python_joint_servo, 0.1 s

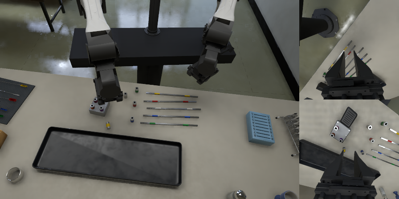R joints 10 37 63 80 91 0, 443 -235 146, 1 -2 -100, -17 98 -2, 30. L joints 26 24 86 70 90 -31, 376 172 129, 0 0 -100, 83 55 0, 25. Camera 897 -166 747, -56 12 -82, 11 99 7
right.servo_j([0.177, 0.641, 1.093, 1.396, 1.591, 0.002])
right.gripper.move(0.030)
left.servo_j([0.450, 0.422, 1.499, 1.224, 1.572, -0.534])
left.gripper.move(0.025)

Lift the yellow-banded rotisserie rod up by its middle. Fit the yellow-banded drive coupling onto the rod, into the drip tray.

right.servo_j([0.156, 0.791, 0.968, 1.369, 1.582, -0.030])
left.servo_j([0.579, 0.510, 1.487, 1.144, 1.578, -0.698])
